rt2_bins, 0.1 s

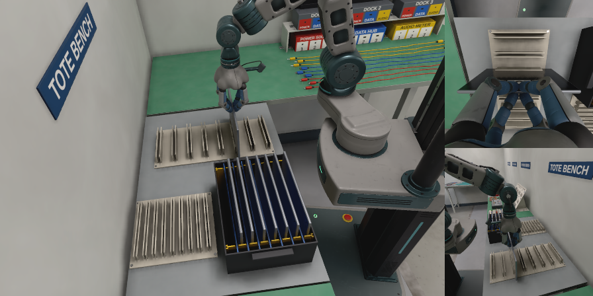R 456 -123 160, 0 0 -100, 53 85 0, 9, tips 0 -13 157, 14 0 156, 0 15 157, -14 0 157. Base. Camera 346 710 795, 13 -70 -70, -99 -12 -7

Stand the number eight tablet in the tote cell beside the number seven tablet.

0 127 131 141 128 128 128 255 128 128 128 128 128 128 128 128 128 128 128 128 128 128 128
